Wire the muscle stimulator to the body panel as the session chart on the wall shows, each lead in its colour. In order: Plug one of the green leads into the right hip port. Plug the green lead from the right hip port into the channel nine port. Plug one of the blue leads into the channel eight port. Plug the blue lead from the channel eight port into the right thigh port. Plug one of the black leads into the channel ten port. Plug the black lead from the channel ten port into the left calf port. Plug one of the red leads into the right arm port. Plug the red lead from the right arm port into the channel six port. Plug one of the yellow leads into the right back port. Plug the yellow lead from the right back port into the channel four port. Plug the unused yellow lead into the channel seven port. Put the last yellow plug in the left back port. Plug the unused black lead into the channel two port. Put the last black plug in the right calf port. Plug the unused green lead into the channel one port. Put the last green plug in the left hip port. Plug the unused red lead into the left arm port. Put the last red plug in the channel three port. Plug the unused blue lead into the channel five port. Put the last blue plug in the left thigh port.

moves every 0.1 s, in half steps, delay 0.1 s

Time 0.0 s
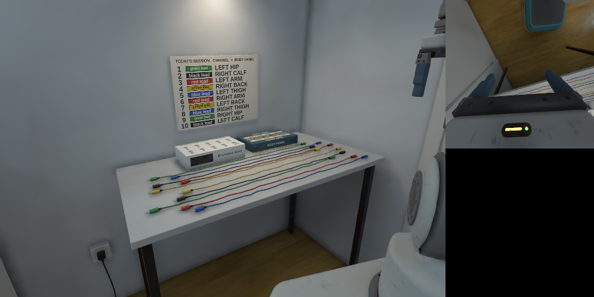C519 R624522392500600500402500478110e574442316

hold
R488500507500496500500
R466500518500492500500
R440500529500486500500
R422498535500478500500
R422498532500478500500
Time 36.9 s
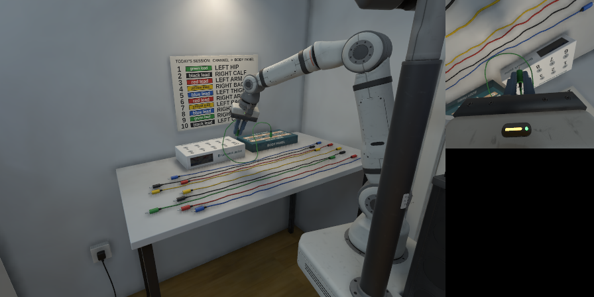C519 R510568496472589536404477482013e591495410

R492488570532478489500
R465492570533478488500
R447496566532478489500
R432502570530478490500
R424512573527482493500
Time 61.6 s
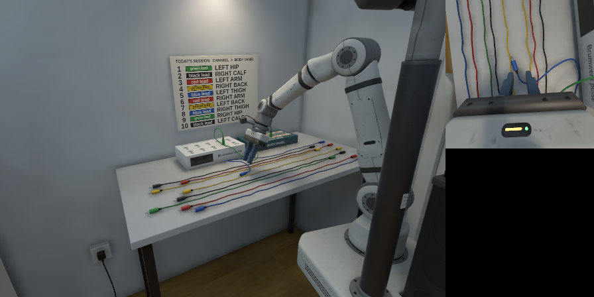C519 R516595474461590480456500590026e588498420

hold
R503500500496496505497
R504500499494492512500
R504502499487488519500
R504502499485486523500
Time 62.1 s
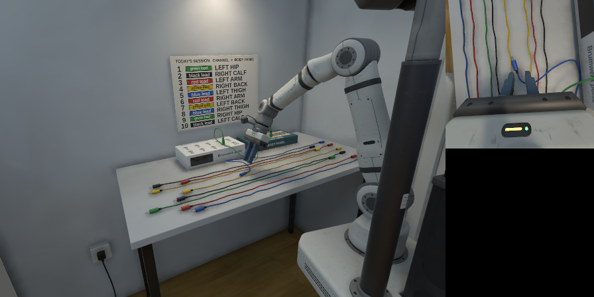C519 R517596474457587476452500588023e588499422

R504504502483484527500
R506504501483482527500
R504502502484484526500
R503502500485486523500
R506504498489488518500
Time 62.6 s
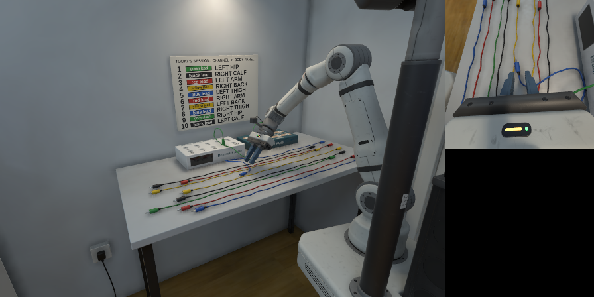C519 R518596474444571458440501580023e587503432

R509508499492492513500
R506508498495496506500
R504504499497498502500
hold
hold
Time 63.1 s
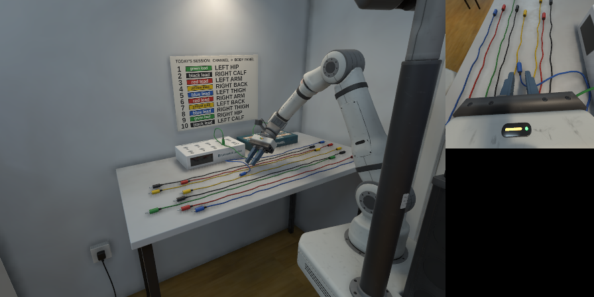C519 R519598474441564451436500577023e587504436

hold
R490508493500498500500
R479516485
R473520480500496500500
R476520480
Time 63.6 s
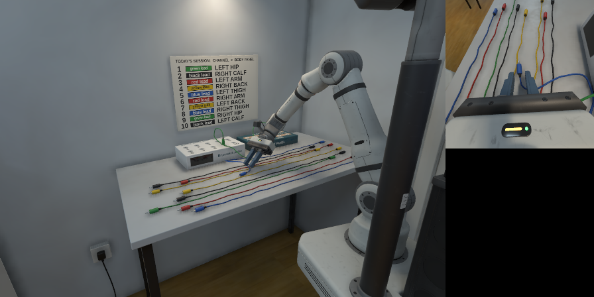C519 R516600472442564450435500576023e585505437

R481518484500498500500
R485516489
R484514495
R483514500
R486516501
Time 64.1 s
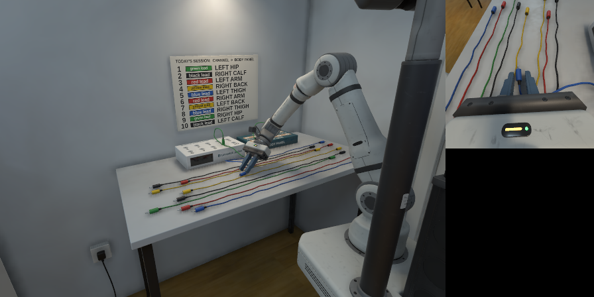C519 R511605470443564449434500575023e582507438

R490514497
R494510495
hold
R498506497500500500477
R498506497
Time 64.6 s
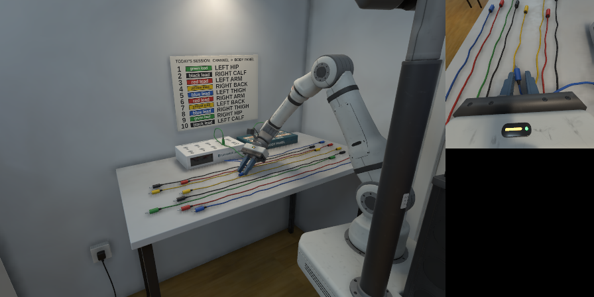C519 R511606469443564449434500575023e581507439

hold
hold
hold
hold
hold
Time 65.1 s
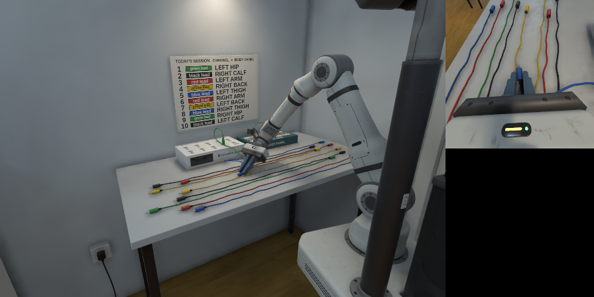C519 R511606469443564449434501575013e581507439

hold
R496482505504500499500
R495456511507496500500
R495430514516490498500
R496420515526484496500
R493422515532480494500
R493430515532480494500
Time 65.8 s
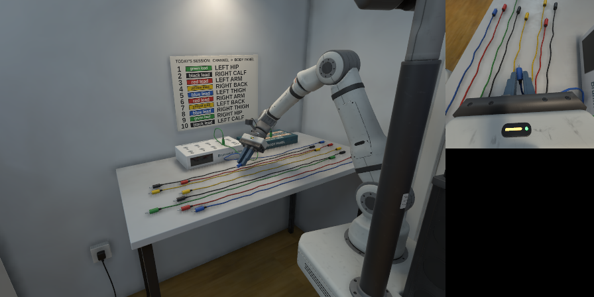C519 R510592472448572454428492569013e584503430

R493436515532480494500
R492436516532480494500
R489436515532480494500
R487440517532480494500
R486442518532480494500
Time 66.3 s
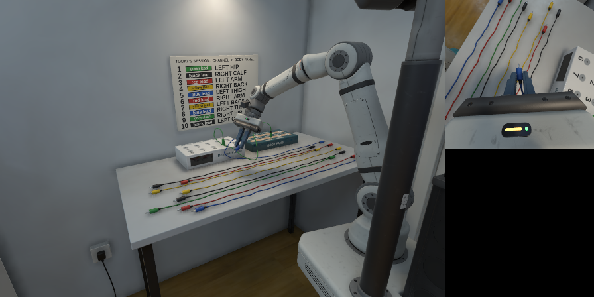C519 R507575476460587470416478549013e585499423

R484444522534478492500
R477452529534478492500
R472458536534480495500
R469470540534480495500
R468476541532480494500
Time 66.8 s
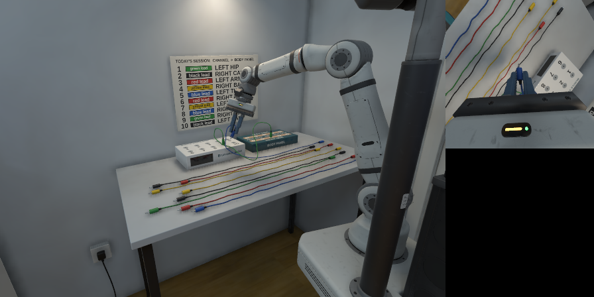C519 R502563483468594488408472528013e582500421

R467482544532480494500
R469486545532480494500
R470488544535480494500
R469490542535480494500
R469492542535478494500
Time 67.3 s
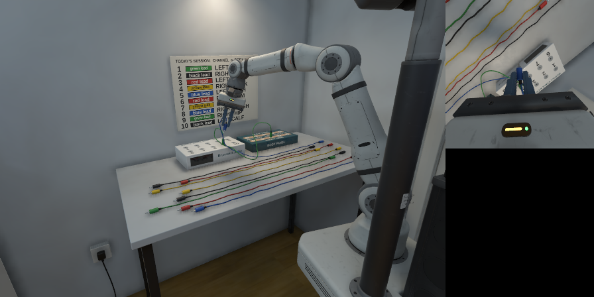C519 R494559494474596511404473503013e576502423

R471492546534480495500
R472494543532480494500
R472496543532480494500
R472498543535478494500
R472500543535480494500
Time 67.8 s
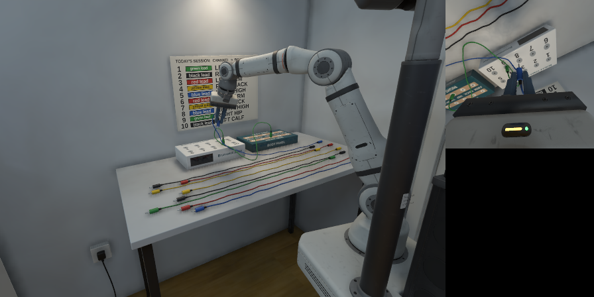C519 R486558505475591533404481479013e572504425

R473506542534480495500
R474518539534480495500
R480540530534480495500
R484562519532482494500
R491580509522486496500
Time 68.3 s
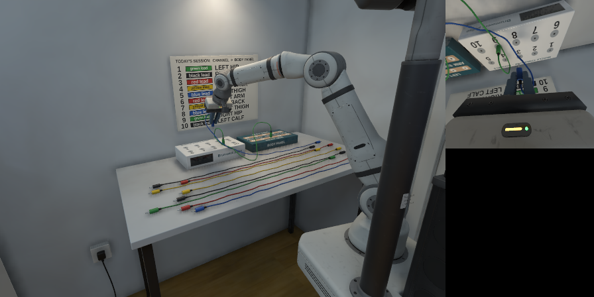C519 R480563514471579553409495458013e569506425

R497584500510492497500
R502568499
R502548499
R502526499
R502512499
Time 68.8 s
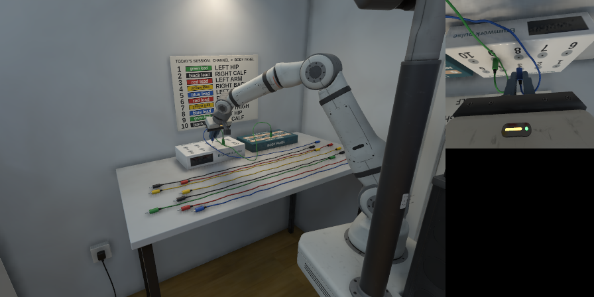C519 R480580514470576558412500453013e567507426

R500504500
hold
hold
hold
R500504500
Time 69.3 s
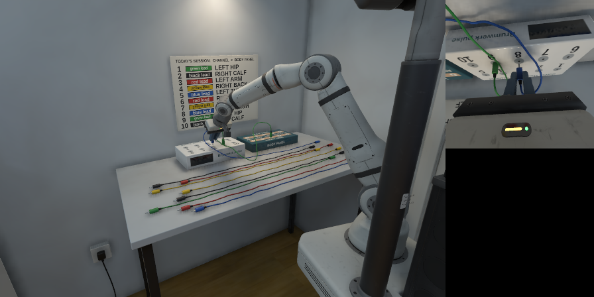C519 R479581514470576558411500454013e567507426

R499510498
R499512498
R499512498
R500510500
R500508500
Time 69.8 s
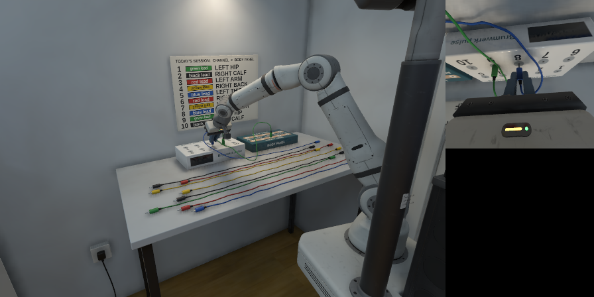C519 R479583514470576558411500454013e566507426

R500506500500500500500
R500506500
hold
hold
R500516500
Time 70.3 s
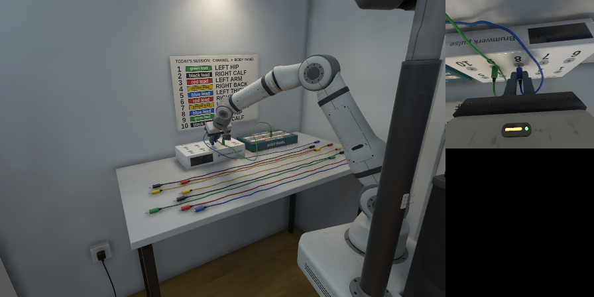C519 R479584514469575558411500454013e566507426

R500526500
R500534500
R500534500
R500534500
R499522498
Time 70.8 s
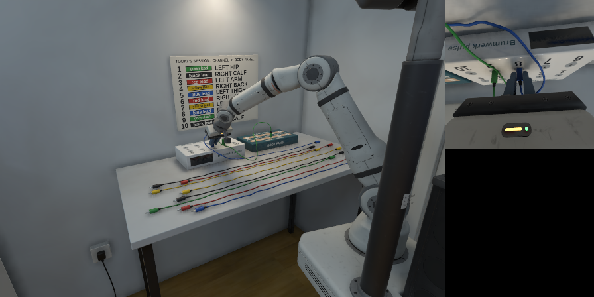C519 R479587514469574559412500453013e566508427

R499512498
R499504498
R499498498
R500494500
R500492500
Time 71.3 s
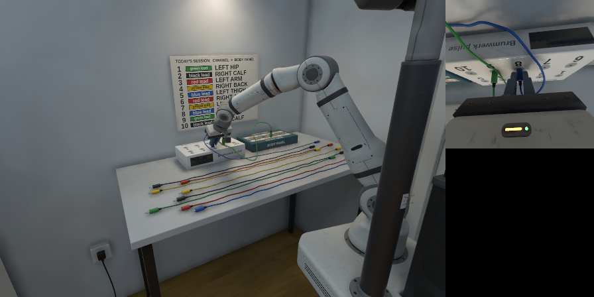C519 R479587514470576558411500454013e566508427

hold
hold
R499498498
R499502498
hold
R500500500501500502511
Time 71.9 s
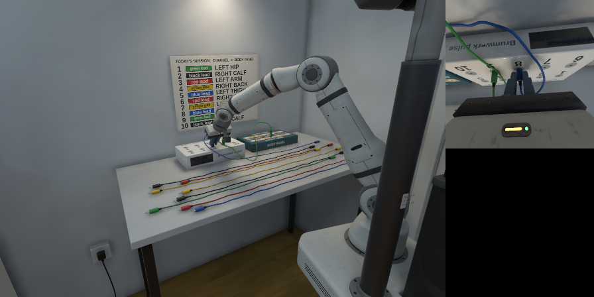C519 R479587514470576558411500454013e565508427

hold
R500498500
hold
hold
hold
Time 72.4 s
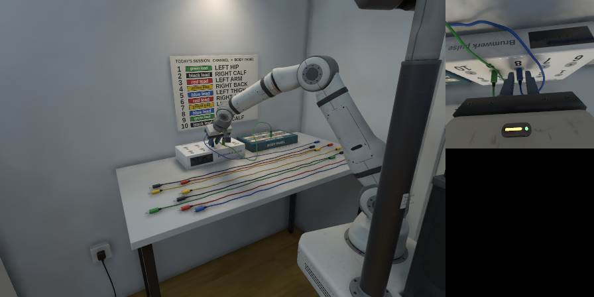C519 R479586514469575558411500454024e566508427

R507480485
R514454472
R525424460500498497500
R536414461497494492500
R563428481494488485500
R588452508492484479500
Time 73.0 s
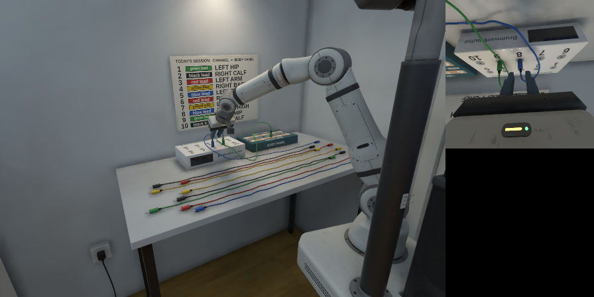C519 R487570507471578556413503450024e576501419

R598480530490480473500
R593494536489478468500
R590500538488478467500
R590502538490478465500
R590504538491476467500
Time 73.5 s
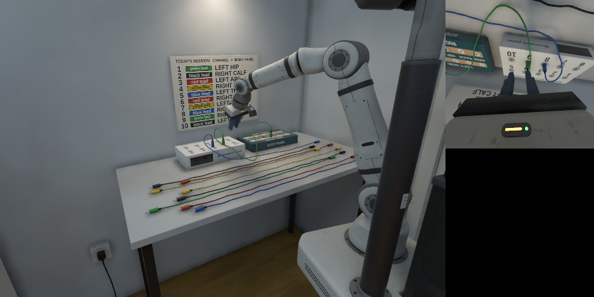C519 R511568515484588544427519434024e582500422

R590506538489476468500
R590506538488478467500
R588504540490478465500
R588504540491476467500
R590504538489476468500
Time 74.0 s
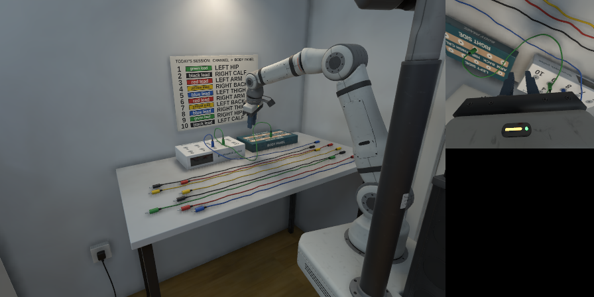C519 R531569524500594535447530420024e584502429

R590504538489478468500
R590504538490478465500
R588504540491478467500
R588504540491478467500
R589504537489476468500
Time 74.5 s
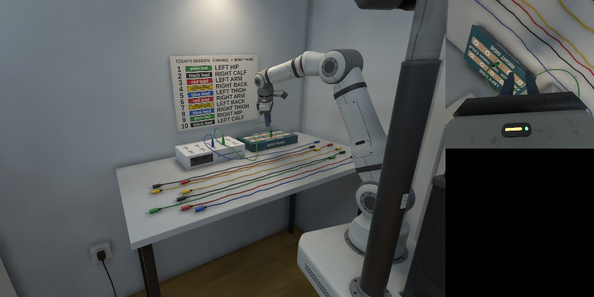C519 R553570534519594528473533409024e586505437

R589504537488476467500
R590504538491478467500
R590504538491478467500
R590504538491476467500
R590504538490476465500
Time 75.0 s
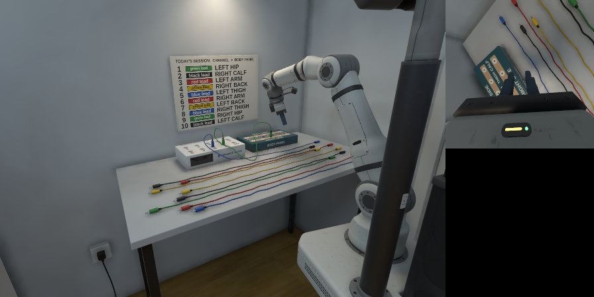C519 R576571544540588526501528404024e588508444

R587506538491476467500
R587510538491478467500
R586520536489478468500
R583532536489478468500
R579548534491476467500
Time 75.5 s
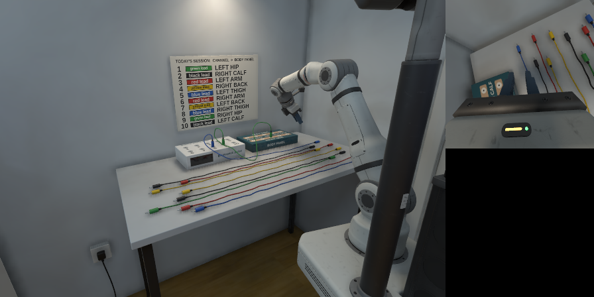C519 R598574554558577528527515405024e591512451

R574562533492478469500
R564578530493482473500
R553586525494486482500
R537574517497492490500
R524552510
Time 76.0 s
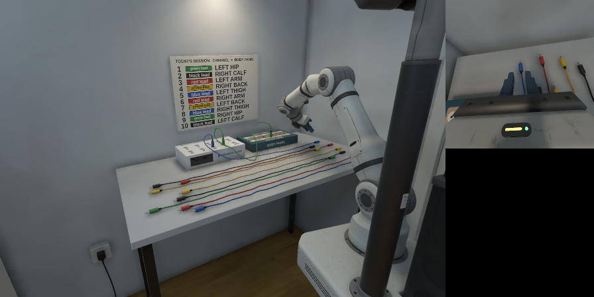C519 R614592561568565533544500410024e594518459

R511528505
R504514502
hold
R500500500
hold
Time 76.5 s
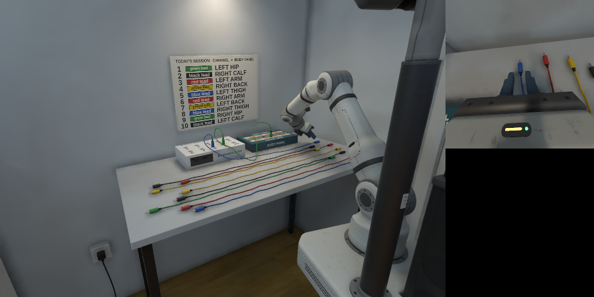C519 R617598562569564534544500410024e594520461

hold
R518510507500498500500
R532524514
R542534517
R533534515
R525530511500498500500
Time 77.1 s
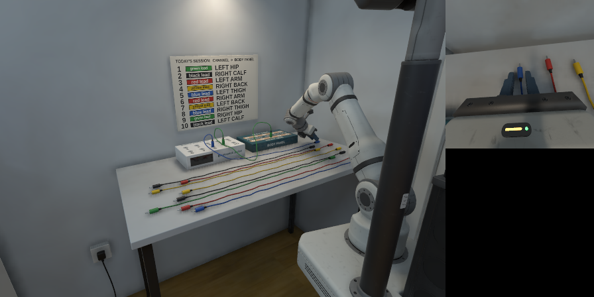C519 R624604566569564534545500410024e597522464

R516522508
R508512504
hold
hold
R503502500500500500477
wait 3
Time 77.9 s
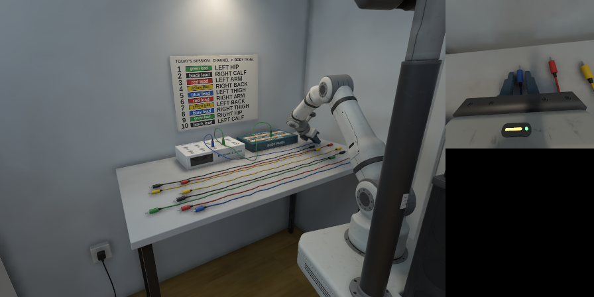C519 R625606567568564535546500411024e598523465

hold
hold
hold
hold
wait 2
R487484489500502500500
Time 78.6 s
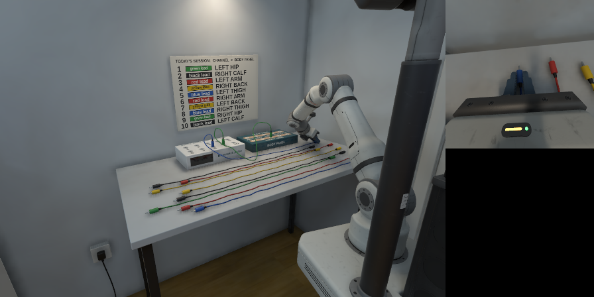C519 R625606567568564535546500411013e598524465

R472464478501504504500
R458442469505510514500
R451436467508518524500
R452442468510522530500
R457450472510522530500
